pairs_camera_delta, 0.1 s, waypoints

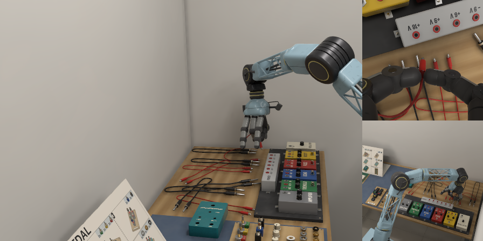R 324 84 1895, 8 99 7, -55 10 -83, 2, tips 0 -14 158, 30 98 174, 0 11 160, -30 98 174. Base. Camera 722, -5 -96 -27

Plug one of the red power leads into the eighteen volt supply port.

position x=+15 y=-5 z=-22 rotation rx=+11.5 ry=+11.8 rz=+8.4 grip=-2 thumb thumb_x=+0 thumb_y=+16 thumb_z=-10 index index_x=+0 index_y=-3 index_z=+1 middle middle_x=+0 middle_y=-24 middle_z=-17 ring ring_x=+0 ring_y=-3 ring_z=+1 | base forward=+0 left=+0 turn_left=+0.0
